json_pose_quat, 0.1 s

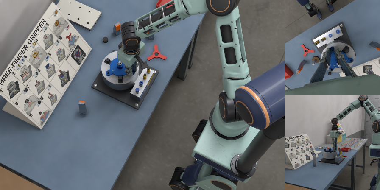R 465 -53 130, -1 0 -100, 20 98 0, 16. Base. Camera 49 682 1849, 17 -35 -92, -89 -47 1
{"arm": {"position": [0.465, -0.053, 0.130], "rotation": [0.003, -0.102, -0.995, 0.000], "gripper": 0.016}, "base": [0.000, 0.000, 0.000]}

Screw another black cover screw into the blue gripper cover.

{"arm": {"rotation": [-0.001, -0.084, -0.996, -0.001]}}
